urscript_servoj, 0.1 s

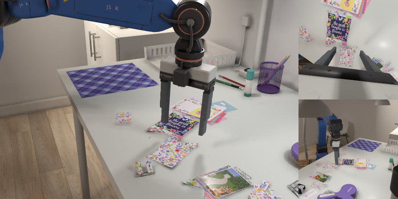R joints 80 26 72 1 84 -69, 415 -829 60, 1 4 -100, -19 -98 -4, 98. Camera -297 -1015 463, 85 33 -42, 37 -93 0
servoj([1.3899, 0.4505, 1.2500, 0.0225, 1.4737, -1.2000])
rq_move(60)

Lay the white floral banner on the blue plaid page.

servoj([1.3803, 0.4634, 1.2798, 0.0224, 1.4324, -1.1826])
